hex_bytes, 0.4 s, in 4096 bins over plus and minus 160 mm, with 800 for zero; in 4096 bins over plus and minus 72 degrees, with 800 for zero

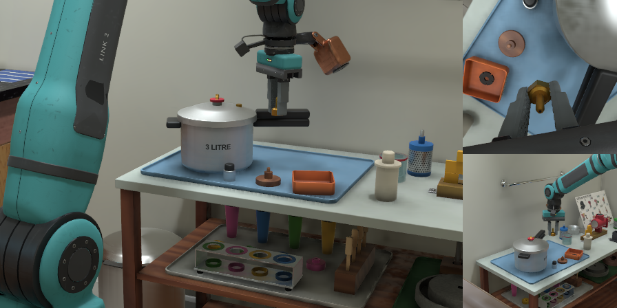R 104 334 1582, 0 100 0, -49 0 87, 25. Camera 488, 0 27 96, 100 -1 0

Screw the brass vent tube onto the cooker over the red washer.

83B8697AE7FD7F561FCFC
